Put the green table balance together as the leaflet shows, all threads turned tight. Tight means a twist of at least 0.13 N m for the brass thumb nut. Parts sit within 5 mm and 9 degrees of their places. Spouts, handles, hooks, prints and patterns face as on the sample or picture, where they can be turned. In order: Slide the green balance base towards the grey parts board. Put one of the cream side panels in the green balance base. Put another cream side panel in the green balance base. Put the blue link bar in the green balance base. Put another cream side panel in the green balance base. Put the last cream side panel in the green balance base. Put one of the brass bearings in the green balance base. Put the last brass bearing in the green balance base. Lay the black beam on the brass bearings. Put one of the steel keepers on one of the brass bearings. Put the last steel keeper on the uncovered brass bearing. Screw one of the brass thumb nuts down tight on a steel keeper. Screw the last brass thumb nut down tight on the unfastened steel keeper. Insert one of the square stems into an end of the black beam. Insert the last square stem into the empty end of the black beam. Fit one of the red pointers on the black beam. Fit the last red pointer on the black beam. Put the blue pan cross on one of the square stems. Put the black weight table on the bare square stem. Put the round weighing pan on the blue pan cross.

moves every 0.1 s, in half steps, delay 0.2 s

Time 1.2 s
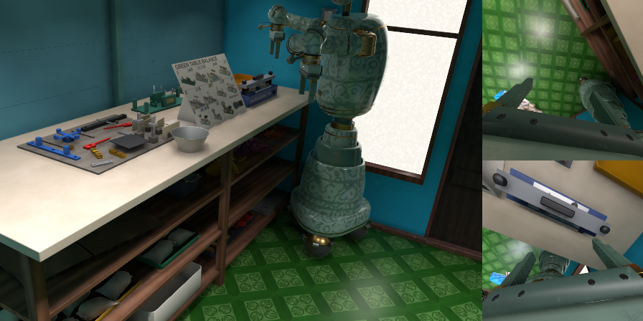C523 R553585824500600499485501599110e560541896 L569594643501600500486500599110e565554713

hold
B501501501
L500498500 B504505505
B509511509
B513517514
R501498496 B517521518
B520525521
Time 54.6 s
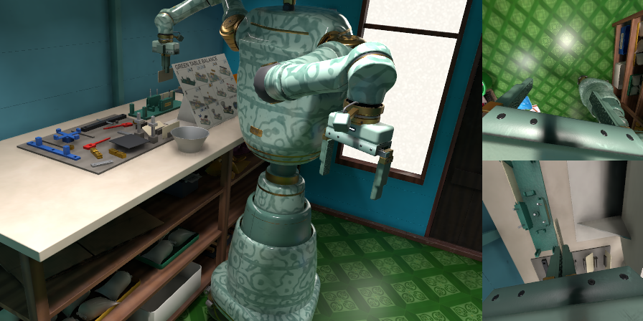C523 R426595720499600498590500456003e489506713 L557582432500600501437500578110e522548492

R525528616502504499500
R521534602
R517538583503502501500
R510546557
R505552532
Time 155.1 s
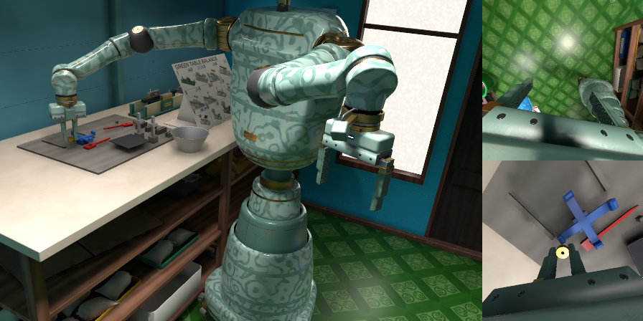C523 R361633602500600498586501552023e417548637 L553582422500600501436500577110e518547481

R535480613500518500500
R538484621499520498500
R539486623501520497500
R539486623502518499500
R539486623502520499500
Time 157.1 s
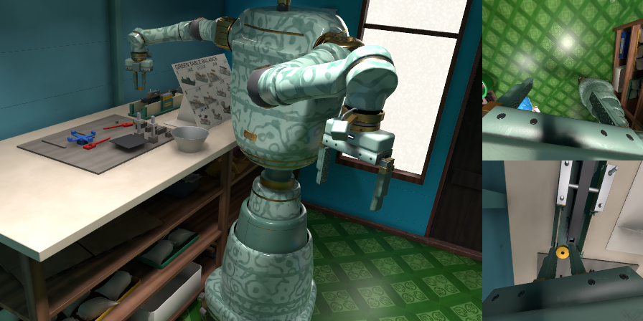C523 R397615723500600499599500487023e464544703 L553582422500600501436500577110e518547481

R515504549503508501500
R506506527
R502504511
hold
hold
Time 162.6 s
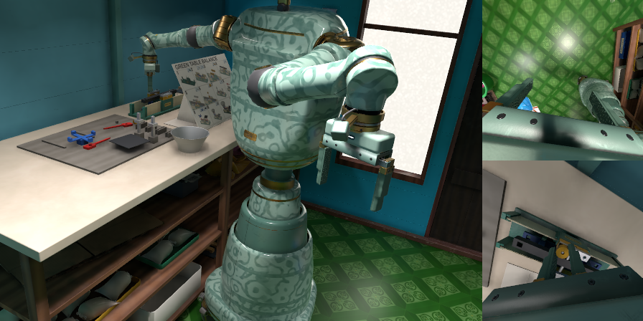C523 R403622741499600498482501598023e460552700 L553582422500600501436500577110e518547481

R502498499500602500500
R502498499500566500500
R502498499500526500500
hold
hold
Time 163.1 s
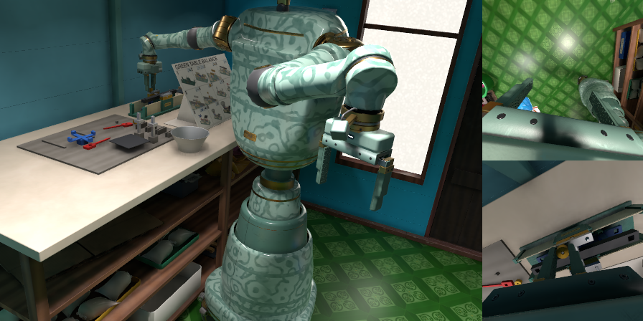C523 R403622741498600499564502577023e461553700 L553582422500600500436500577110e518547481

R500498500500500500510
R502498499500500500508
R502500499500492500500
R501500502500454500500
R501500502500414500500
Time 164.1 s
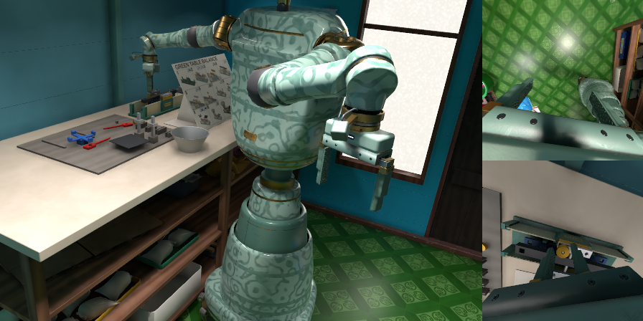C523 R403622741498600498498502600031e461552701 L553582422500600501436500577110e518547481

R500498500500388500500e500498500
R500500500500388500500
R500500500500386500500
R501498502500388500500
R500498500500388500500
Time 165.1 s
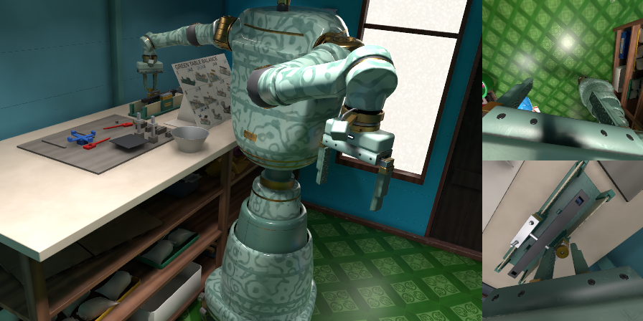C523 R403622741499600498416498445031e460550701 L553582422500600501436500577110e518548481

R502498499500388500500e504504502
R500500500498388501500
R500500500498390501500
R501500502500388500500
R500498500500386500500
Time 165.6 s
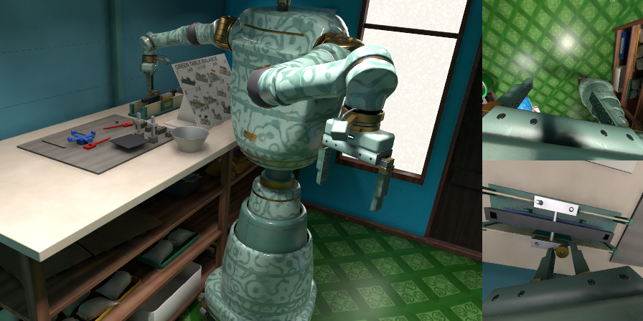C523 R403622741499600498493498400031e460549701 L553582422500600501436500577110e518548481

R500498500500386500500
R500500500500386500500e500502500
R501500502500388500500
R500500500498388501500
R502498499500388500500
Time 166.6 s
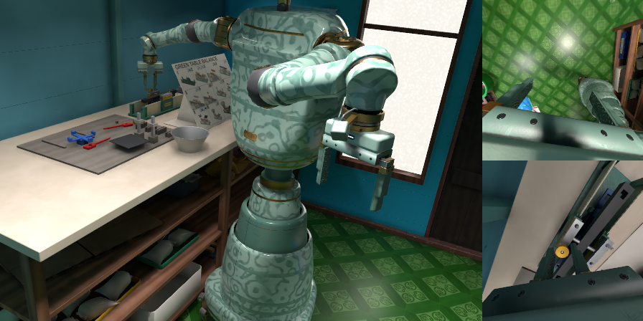C523 R403622741498600499596502528031e460546701 L553582422500600501436500577110e518547481

hold
R500498500
hold
R500498500500508500500
R500498500500546500497e500508500
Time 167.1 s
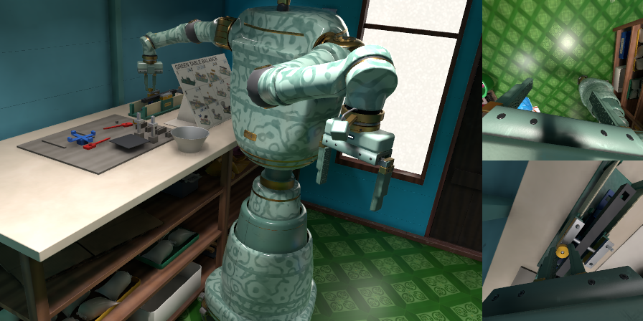C523 R403622741499600499596502529022e460546701 L553582422500600501436500577110e518547481

R500498500500586500500
R500498500500608500497
R500498500500612500500
R500498500500612500500e502504499
R500498500500612500500
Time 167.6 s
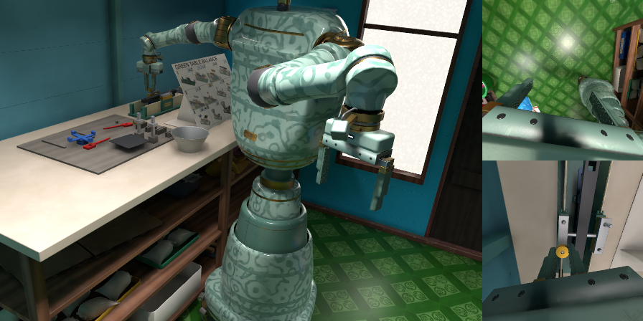C523 R403622741499600498595500468022e460547701 L553582422500600501436500577110e518547481

R500498500500612500500
R500498500500612500500
R500498500500614500500e504508500
R502498499500612500500
R502498499500614500500
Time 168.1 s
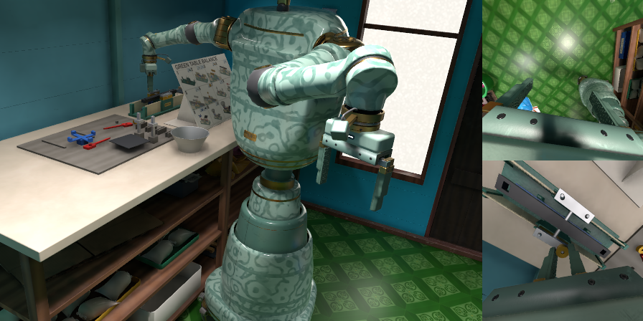C523 R403622741499600498523498403022e459548700 L553582422500600501436500577110e518547481

R502498499502614499500
R502498499502612499500
R502498499500612500500e503506501
R500498500500612500500
R500498500500614500500
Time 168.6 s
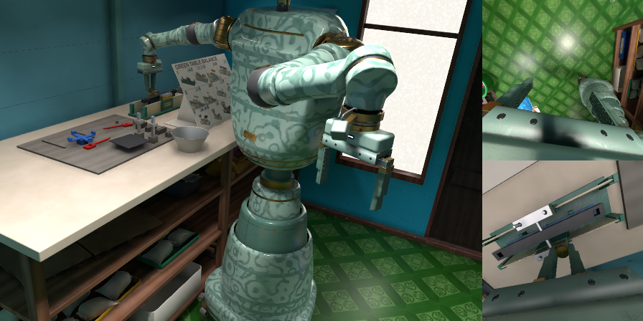C523 R403622741499600498429498430022e460549701 L553582422500600501436500577110e518547481

R500498500500614500500
R500498500500612500500e503508501
R500498500502612499500
R500498500502612499500
R502498499500614500500
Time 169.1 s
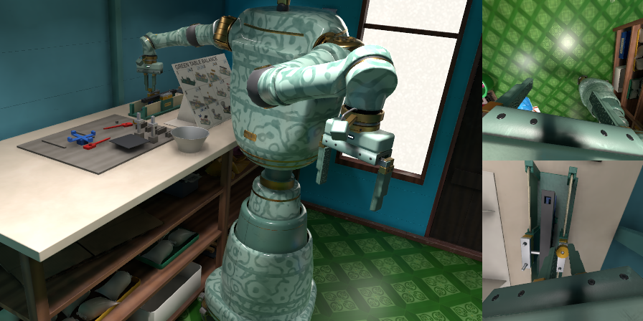C523 R403622741499600498403499524022e460550701 L553582422500600501436500577110e518548481

R502498499500614500500
R502498499500612500500e503508501
R502498499500612500500
R502498499500614500500
R502498499500614500500
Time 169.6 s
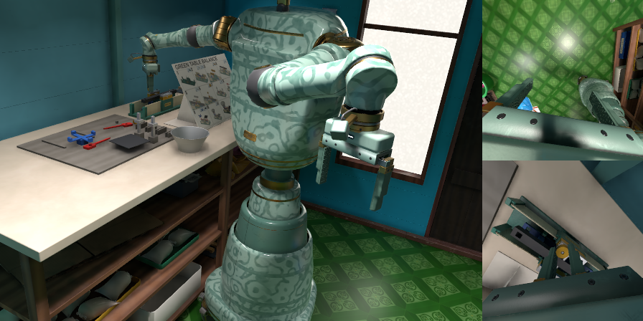C523 R403622741499600498459501591022e461551701 L553582422500600500436500577110e518547481

R502498499500614500500e500510500
R502498499500606500500
R502498499500568500500
R502498499500526500500
hold
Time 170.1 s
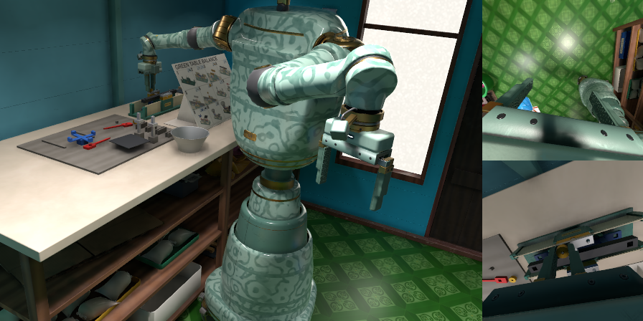C523 R403622741498600498561502579022e461553700 L553582422500600501436500577110e518547481

hold
R502498499500500500509
hold
R502498499500492500500
R500500500500454500500
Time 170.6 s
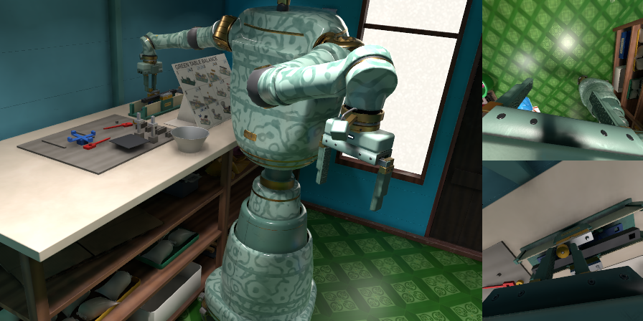C523 R403622741498600498565502576031e461553700 L553582422500600501436500577110e518547481

R500500500500412500500
R500500500500390500500e496498500
R501498502500386500500
R500500500500388500500
R500500500500388500500
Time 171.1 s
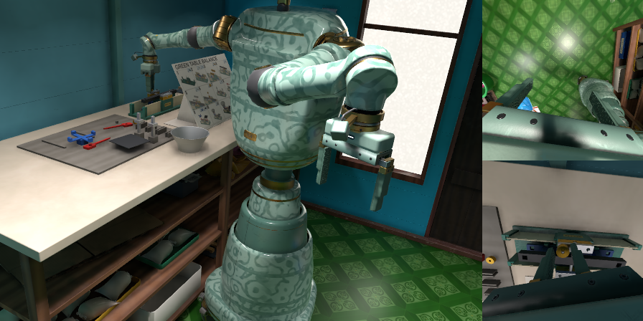C523 R403622741498600498508502600031e461552701 L553582422500600501436500577110e518547481

R500500500500388500500
R501498502500388500500e502500499
R503498501500388500500
R500500500500388500500
R500500500500386500500
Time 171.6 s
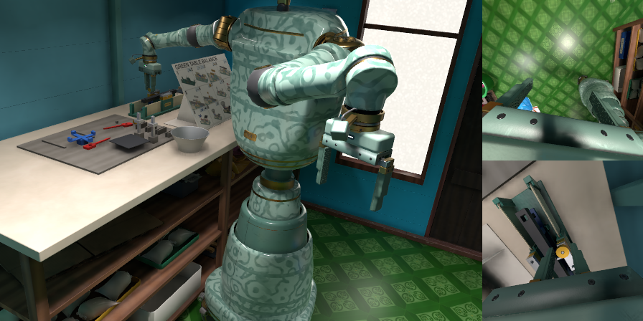C523 R403622741499600499426500568031e461551701 L553582422500600501436500577110e518547481

R500498500500388500500
R501498502500386500500e500498500
R501498502500388500500
R500500500498388501500
R500500500500386500500
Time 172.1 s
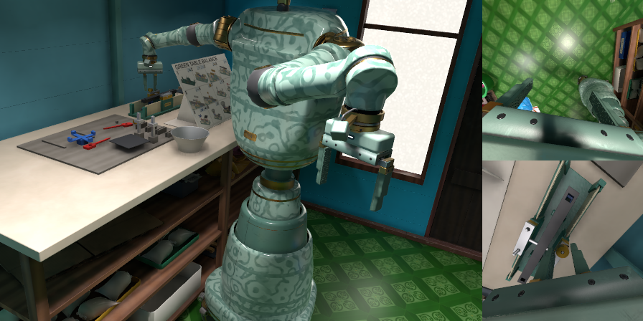C523 R403622741499600498407498463031e460549701 L553582422500600501436500577110e518548481

R500500500500386500500e502502499
R502498499500388500500
R501498502498388501500
R501500502500388500500
R500500500500388500500
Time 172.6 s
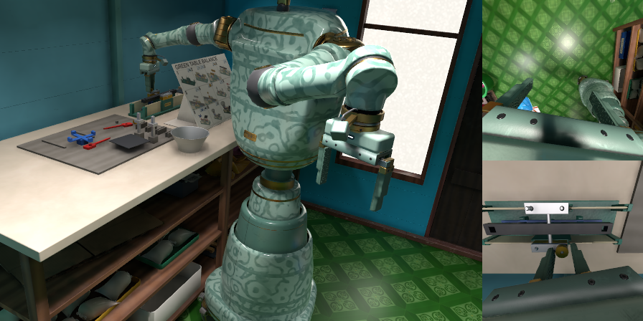C523 R403622741499600498483498401031e460549701 L553582422500600501436500577110e518548481

R502500499500388500500
R500498500498386501500e502504499
R500498500498388501500
R500500500500388500500
R503500501500386500500
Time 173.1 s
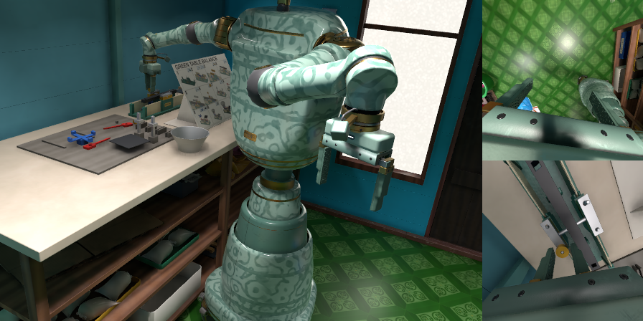C523 R403622741498600498575500434031e460548701 L553582422500600501436500577110e518548481

R500498500500386500500
R500498500500396500500
R500500500500432500500
hold
hold
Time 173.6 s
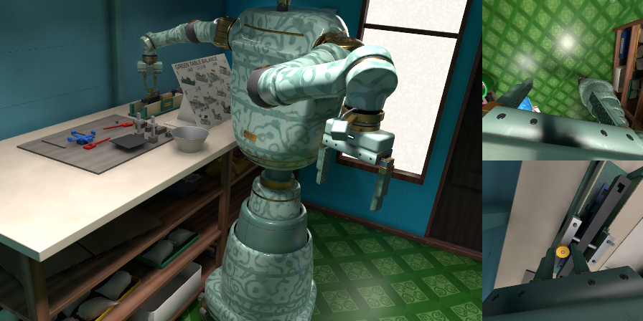C523 R403622741499600498597502524031e459547701 L553582422500600501436500577110e518547481

R500498500500500500489
hold
hold
hold
R500500500500508500496e502504499
R500500500500546500500e500508500
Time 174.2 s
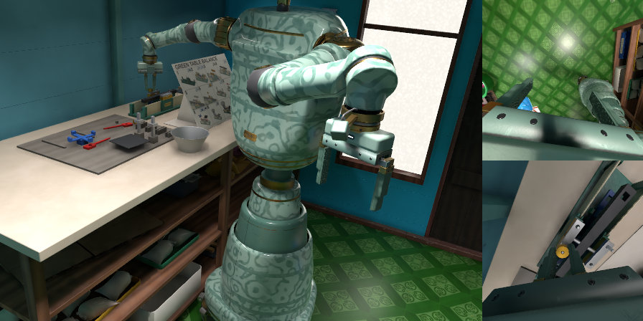C523 R403622741499600498596502529023e459547701 L553582422500600501436500577110e518548481

R500500500500588500500
R500500500500608500500
R500500500500610500500
R500500500500614500500e503508501
R500500500500612500500
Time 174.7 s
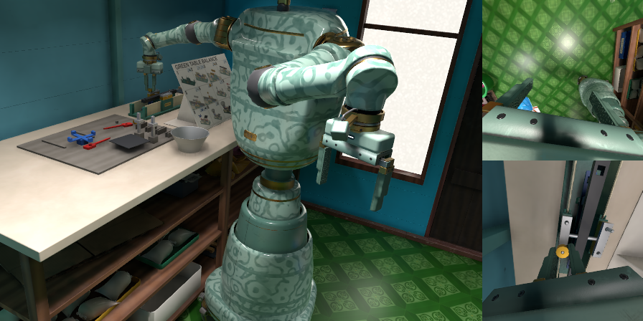C523 R403622741499600498598501478023e459547700 L553582422500600501436500577110e518548481

R500500500500614500500
R500500500500612500500
R500500500500612500500
R500500500500614500500e503506501
R500500500500612500500
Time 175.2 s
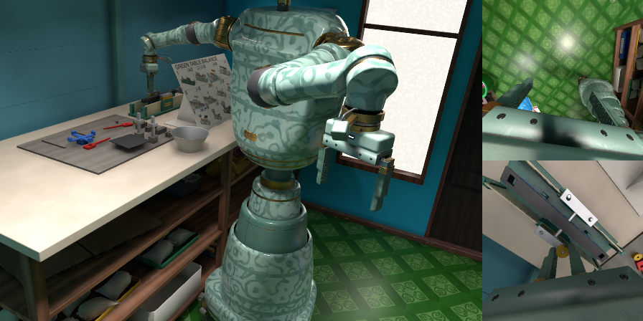C523 R403622741499600498533499405023e460548701 L553582422500600501436500577110e518547481

R500500500500614500500
R500500500500614500500
R500500500500614500500e500504500
R500500500500612500500
R500500500500612500500e500506500
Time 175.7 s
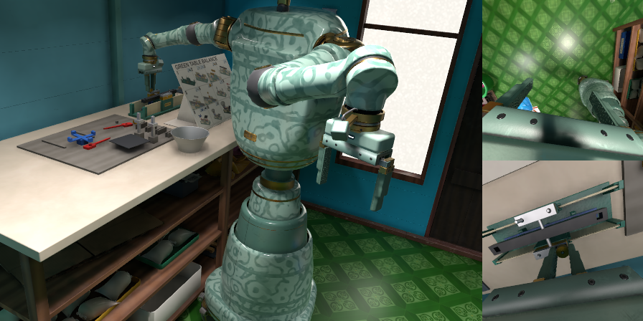C523 R403622741498600498436498423023e460549701 L553582422500600501436500577110e518547481

R500500500500614500500
R500500500500612500500
R500500500500612500500e504508500
R500500500500614500500
R502500499500614500500
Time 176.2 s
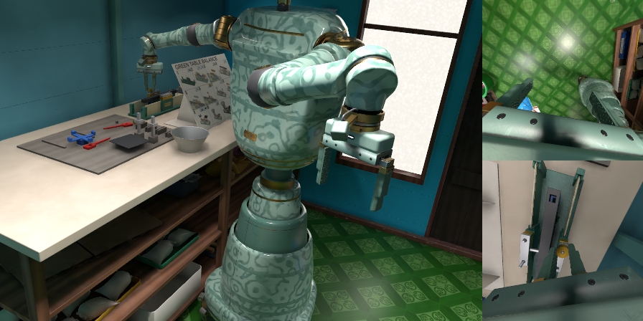C523 R403622741498600498401499514023e460550701 L553582422500600501436500577110e518547481

R502500499499614498500
R502500499499614498500e498510497
R502500499500612500500
R502500499500612500500
R502500499500612500500
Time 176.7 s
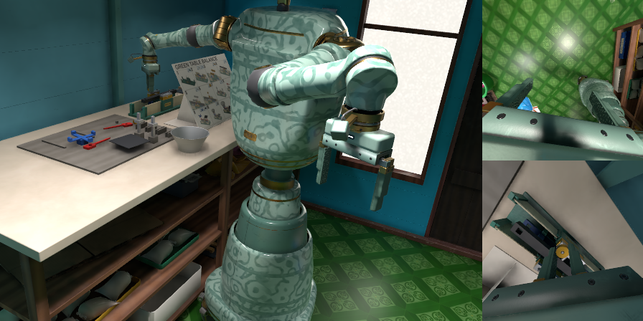C523 R403622741499600498460501592022e461551700 L553582422500600501436500577110e518547481

R502500499500614500500
R502500499500604500500
R500500500500566500500e499510498
R500500500500528500500
hold
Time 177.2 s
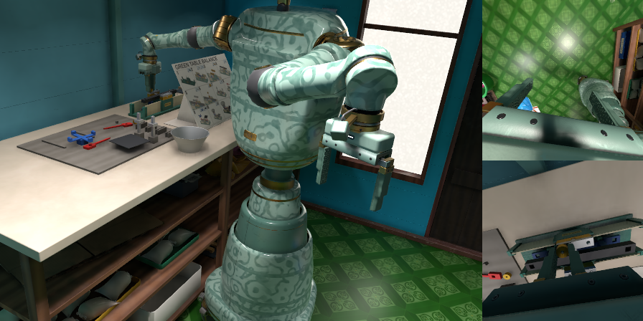C523 R403622741499600499555502583022e461552701 L553582422500600501436500577110e518547481

hold
R500500500500498500510
R500500500500500500509
R500498500500492500500
R500498500500454500500
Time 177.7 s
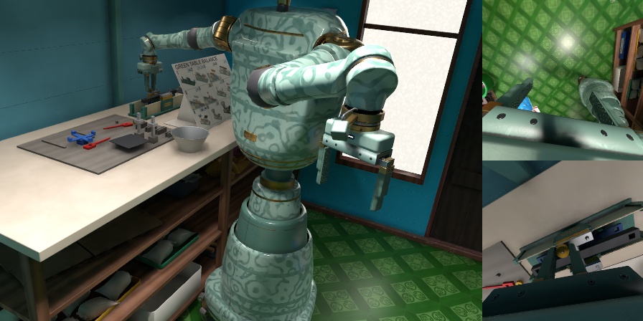C523 R403622741499600499565502576032e461553700 L553582422500600501436500577110e518547481

R500498500500414500500
R503500501500392500500
R503500501500388500500
R501500502498388501500e495498499
R500498500498388501500
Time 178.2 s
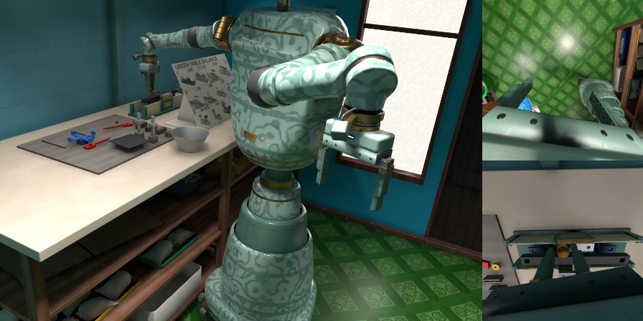C523 R403622741499600499529502596031e461552701 L553582422500600501436500577110e518548481

R500498500500386500500
R500500500500388500500
R500500500500388500500e497500499
R500500500500386500500
R500498500500386500500
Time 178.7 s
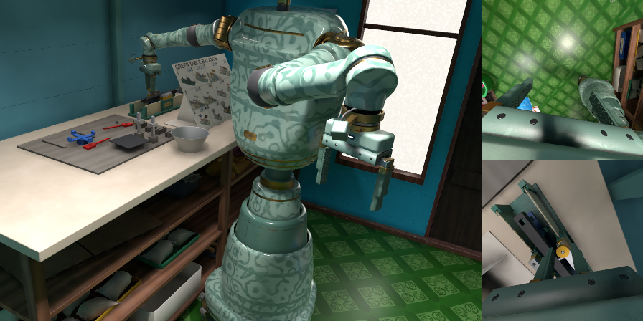C523 R403622741499600498433500574031e460550700 L553582422500600501436500577110e518548481

R500498500500388500500
R500498500500386500500
R501500502498388501500e503502498
R501500502498388501500
R501500502500388500500
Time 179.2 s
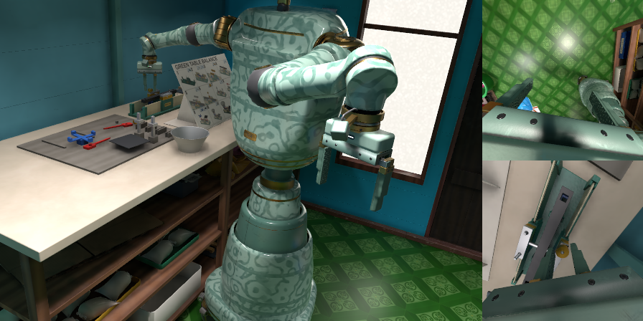C523 R403622741499600498404499472031e460549700 L553582422500600501436500577110e518547481

R500498500500388500500
R502500499500388500500
R502500499498386501500e503502501
R500500500498388501500
R501498502500388500500
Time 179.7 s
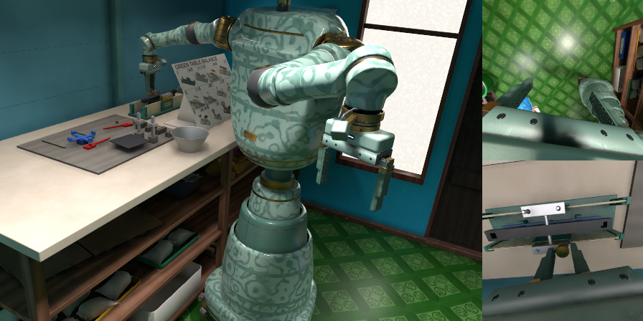C523 R403622741499600498474498404031e460548700 L553582422500600501436500577110e518547481

R501498502500386500500
R500498500500386500500
R500500500500386500500e500500500
R500500500498388501500
R500500500498386501500
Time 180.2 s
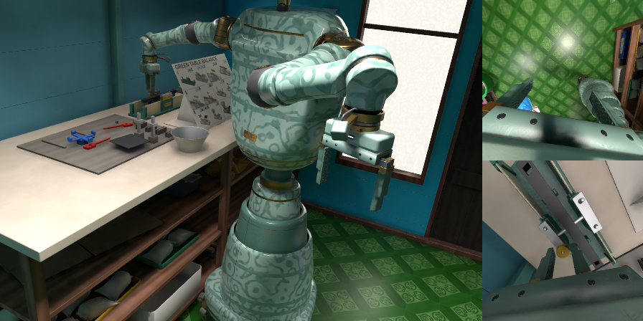C523 R403622741499600498560499420031e459547700 L553582422500600501436500577110e518548481

R500498500500386500500
R502498499500394500500e501500502
R502498499500434500500
R502500499500476500500
R501500502500496500500
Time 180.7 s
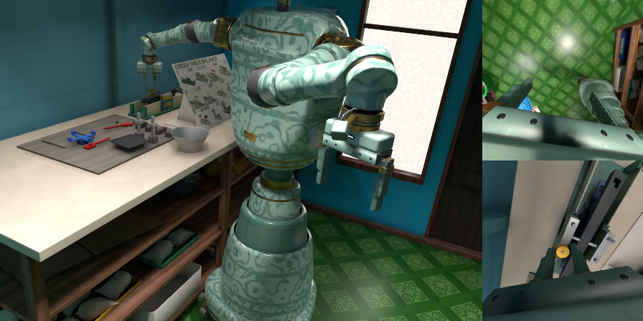C523 R403622741499600498598502519031e459547701 L553582422500600501436500577110e518547481

R501500502500500500489
hold
hold
hold
R500500500500508500496
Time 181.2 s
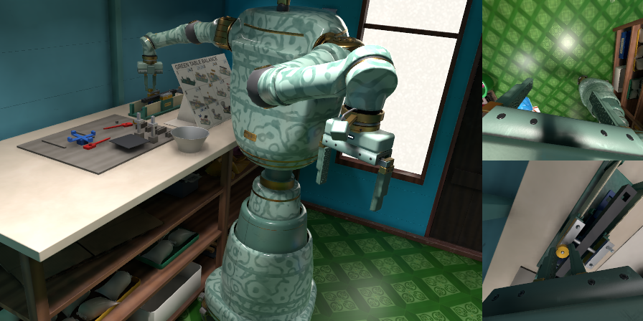C523 R403622741499600498595502530023e460547701 L553582422500600501436500577110e518548481

R500500500500546500500
R500500500500586500500
R500500500500608500500e500504500
R500500500500612500500
R500500500500614500500
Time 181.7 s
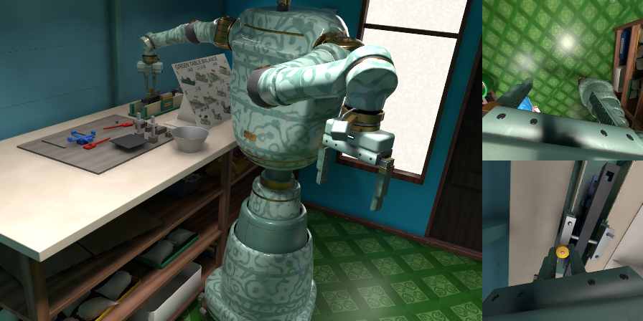C523 R403622741499600498599501489023e459547700 L553582422500600501436500577110e518548481

R500500500500612500500
R500500500500614500500e503508501
R500500500500612500500
R500500500500612500500
R500500500500612500500
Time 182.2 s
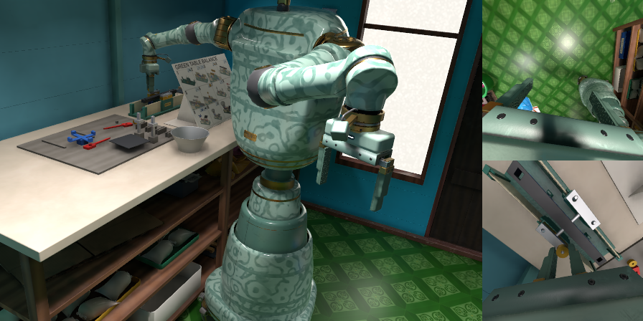C523 R403622741499600498551499414023e460548700 L553582422500600501436500577110e518548481

R500500500500614500500
R500500500500614500500e504504500
R500500500500614500500
R500500500500612500500
R500500500500612500500e504508500
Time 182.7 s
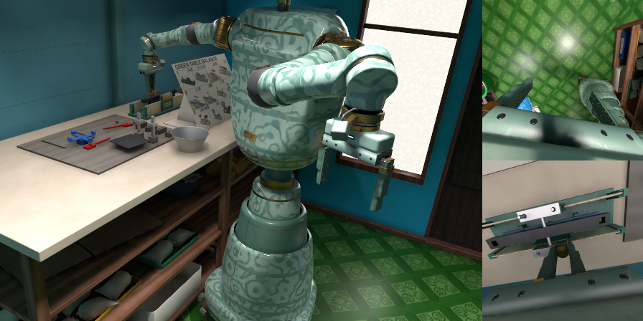C523 R403622741499600498445498417023e460549701 L553582422500600501436500577110e518547481

R500500500500614500500
R500500500500612500500
R500500500500614500500
R500500500499612498500e501506497
R500500500499614498500
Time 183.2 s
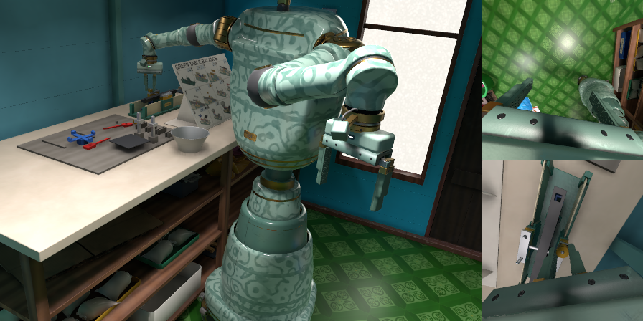C523 R403622741498600498400498493023e460550701 L553582422500600501436500577110e518548481

R500500500502614499500
R502500499502614499500
R502500499500612500500e500508500
R502500499500614500500
R502500499500614500500
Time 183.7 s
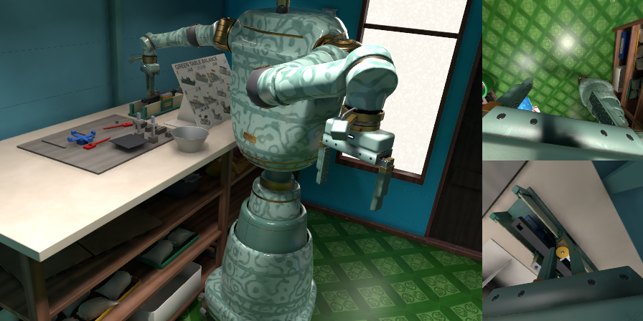C523 R403622741499600499442500581023e461550701 L553582422500600501436500577110e517548481

R502500499500614500500
R502500499500612500500e500514500
R502500499500606500500
R502500499500568500500
R502500499500526500500
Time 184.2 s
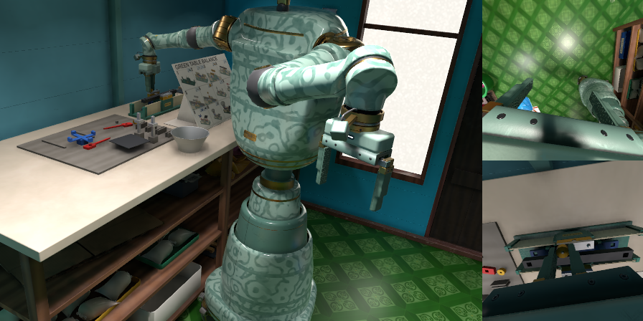C523 R403622741499600498539502592023e461552700 L553582422500600501436500577110e518548481

hold
hold
R502500499500500500510
R502500499500500500508
hold
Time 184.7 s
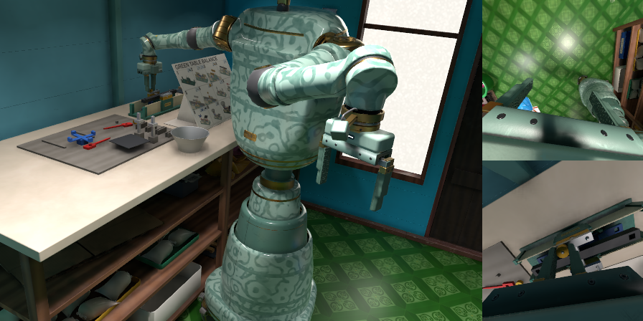C523 R403622741499600498565502576023e461553700 L553582422500600501436500577110e518548481

R500498500500498500500
R500498500500490500500
R500498500500454500500
R500500500500414500500
R501500502500392500500
